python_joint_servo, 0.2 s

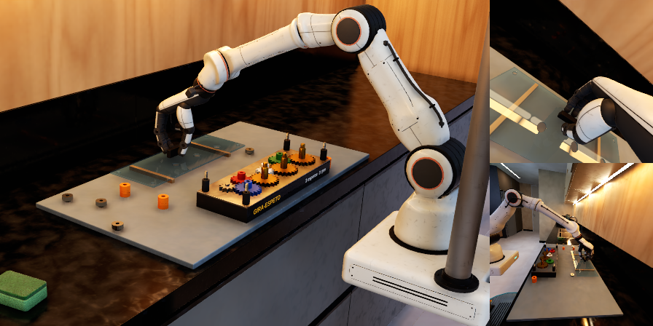R joints 2 34 83 -4 30 -13, 807 -4 55, 0 0 -100, 100 0 0, 25, tips 22 43 177, 34 90 178, 9 90 178, -14 57 94, -30 55 85. Torso joints 526. Base. Camera -362 1471 736, 50 -79 -36, -83 -55 5
arm.servo_j([0.042, 0.590, 1.454, -0.074, 0.524, -0.224])
arm.gripper.move(0.025)
arm.move_thumb(0.022, 0.043, 0.177)
arm.move_index(0.034, 0.090, 0.178)
arm.move_middle(0.009, 0.090, 0.178)
arm.move_ring(-0.014, 0.057, 0.094)
arm.move_little(-0.030, 0.055, 0.085)
torso.move(0.526)
base.move(0.000, 0.000, 0.000)

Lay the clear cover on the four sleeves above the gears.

arm.gripper.move(0.019)
arm.move_thumb(0.022, 0.048, 0.177)
arm.move_index(0.034, 0.086, 0.178)
arm.move_middle(0.009, 0.085, 0.178)
arm.move_little(-0.030, 0.056, 0.084)
